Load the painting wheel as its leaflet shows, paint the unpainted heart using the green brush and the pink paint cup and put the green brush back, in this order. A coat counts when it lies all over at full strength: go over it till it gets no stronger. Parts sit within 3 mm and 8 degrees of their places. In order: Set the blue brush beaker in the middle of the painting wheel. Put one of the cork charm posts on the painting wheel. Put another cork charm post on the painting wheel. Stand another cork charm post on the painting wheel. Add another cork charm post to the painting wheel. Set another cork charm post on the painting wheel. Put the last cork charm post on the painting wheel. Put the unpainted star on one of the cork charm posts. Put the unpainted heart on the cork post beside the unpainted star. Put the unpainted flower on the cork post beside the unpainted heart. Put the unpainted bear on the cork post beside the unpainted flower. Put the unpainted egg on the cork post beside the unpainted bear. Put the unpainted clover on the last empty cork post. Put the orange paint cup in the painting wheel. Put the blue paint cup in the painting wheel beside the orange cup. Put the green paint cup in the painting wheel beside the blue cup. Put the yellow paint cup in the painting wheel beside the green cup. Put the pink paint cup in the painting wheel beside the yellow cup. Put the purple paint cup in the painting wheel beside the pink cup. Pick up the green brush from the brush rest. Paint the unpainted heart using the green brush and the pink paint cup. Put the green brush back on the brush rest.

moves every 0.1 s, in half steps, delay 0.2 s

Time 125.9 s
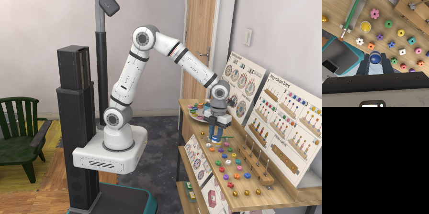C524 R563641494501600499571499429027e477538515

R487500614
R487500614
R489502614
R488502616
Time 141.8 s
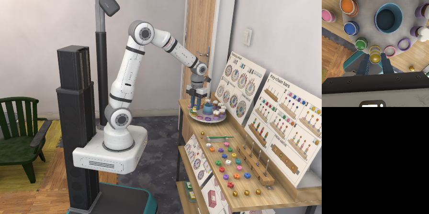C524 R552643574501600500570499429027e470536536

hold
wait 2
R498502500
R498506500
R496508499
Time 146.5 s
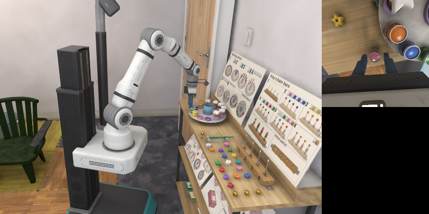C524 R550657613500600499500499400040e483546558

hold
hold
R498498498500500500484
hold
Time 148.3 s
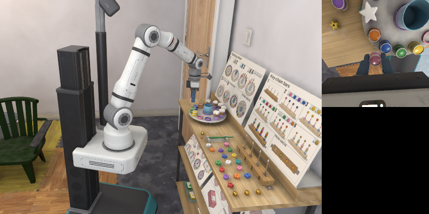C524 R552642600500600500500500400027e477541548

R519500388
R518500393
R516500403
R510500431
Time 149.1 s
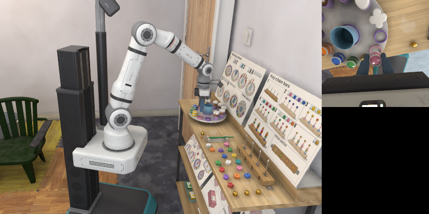C524 R559641565500600500500500400027e474537534

R496500499
R496502499
R494512499
R494524501
R494534501
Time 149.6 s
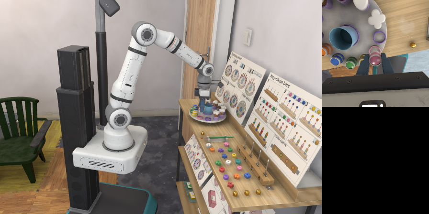C524 R559641565500600499500499400027e474537534

R496538501
R496532499
R496522497
R496514497
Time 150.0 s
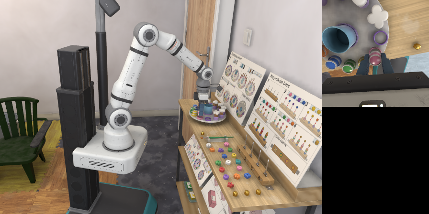C524 R558647566500600499500499400027e476538535

R498510498
R498508500
hold
hold
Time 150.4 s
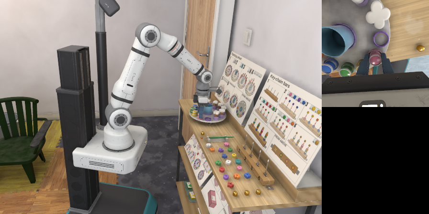C524 R558650566500600500500500400027e478539536

R498504500
R498502500500500500509
hold
hold
R498502500
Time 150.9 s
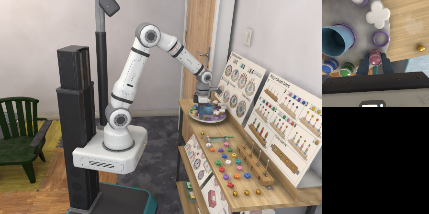C524 R558650566501600500500500400032e478539536

R498498500
R498484500
R500462502500500500504
R507434518500498498500
R516420542
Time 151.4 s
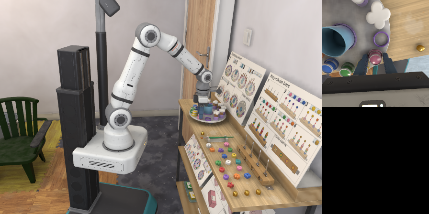C524 R558650566500600500500500400036e477538536

R531434570501496496500
R541462590501494494500
R546488603501492494500
R546498605501492494500
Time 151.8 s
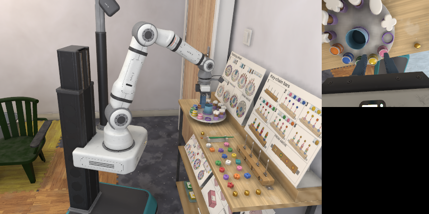C524 R562635574502600500502500400040e475538537

R546500605501492494500
R546502605501492494500
R546504605502492492500
R543514601502494492500
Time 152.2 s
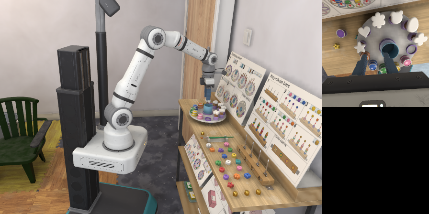C524 R572634596506600500507500400040e485543547

R536542585501494494500
R528570565501496496500
R515572536
R502554511
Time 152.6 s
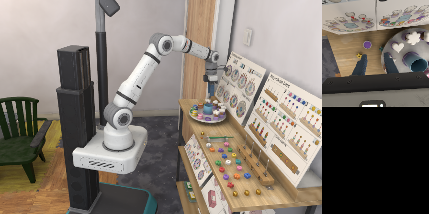C524 R581637616510600501512499401040e495553560

R496526497
hold
hold
hold
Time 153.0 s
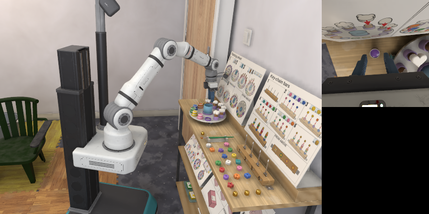C524 R583649621511599501513499401040e499558564

R496514497
R496530499
R496542499
R498544500
R496532497
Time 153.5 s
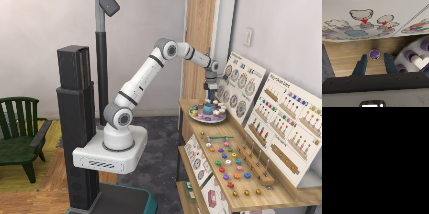C524 R583652621511599501513500401040e500559565

R496516497
hold
hold
R498500500500500498484
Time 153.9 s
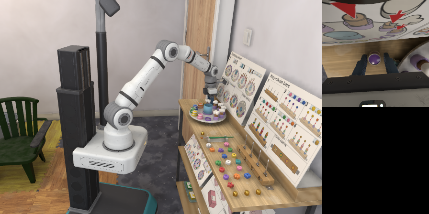C524 R583658621511599501513500401040e501560566

hold
hold
hold
hold
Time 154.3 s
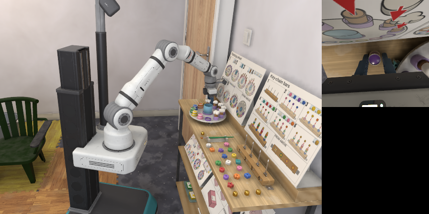C524 R583658621511599501513500401028e501560566

hold
R496488497
R496472497
R496446497500500500500
R496428497
R495418487
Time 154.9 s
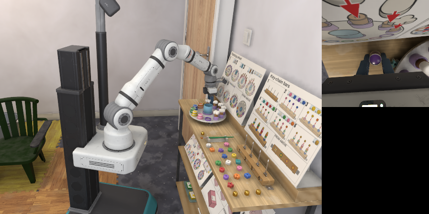C524 R583656621511599501513500401027e500560565

R489418473
R483432445
R476452419
R473476401
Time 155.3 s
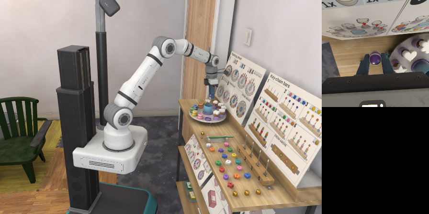C524 R583640619511599501512500401027e496555561

R472490396
R470500396
R471500394
R471500394
